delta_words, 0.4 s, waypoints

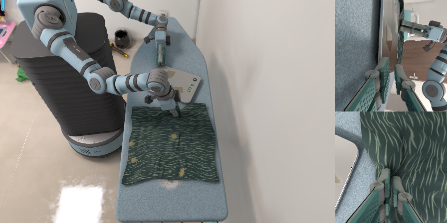R 36 823 570, 28 95 11, 2 11 -99, 2. L -29 820 866, -1 21 -98, -4 -98 -21, 11. Camera 1735, 0 82 57, 100 -1 0

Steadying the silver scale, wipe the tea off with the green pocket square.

R right 5 up 31 away 34 tipaway 2 ccw 1 tipright 5 close 1 L down 1 tipaway 0 open 1
